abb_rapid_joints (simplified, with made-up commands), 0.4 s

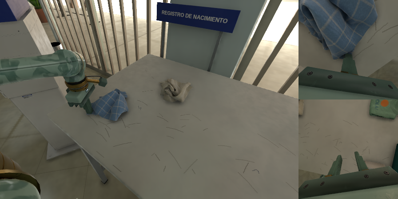R joints 142 55 -104 130 -108 92 25, 463 -189 192, 32 12 -94, 38 -93 1, 40. L joints 106 96 -99 119 116 -99 -8, 388 471 13, 1 0 -100, -88 -48 -1, 0. Torso joints 187. Base. Head 35 42. Camera 205 47 426, 61 42 -67, 57 -82 0
T_ROB_R: MoveAbsJ [141.8,55.1,-103.7,130.4,-107.9,92.2,24.8], v10, fine, tool0;
T_ROB_R: g_MoveTo 39.6;
T_ROB_L: MoveAbsJ [106.1,96.3,-98.6,118.7,116.2,-99.1,-8.2], v10, fine, tool0;
T_ROB_L: g_MoveTo 0.0;
Set_torso [187.3];
Set_base [0.0,0.0,0.0];
Set_head [34.9,42.0];

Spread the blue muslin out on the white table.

T_ROB_R: MoveAbsJ [141.8,55.0,-103.6,130.3,-107.8,92.3,24.8], v10, fine, tool0;
T_ROB_L: MoveAbsJ [105.9,97.0,-98.7,119.3,115.9,-98.8,-8.3], v10, fine, tool0;
Set_base [0.0,0.1,0.0];
Set_head [34.7,42.0];
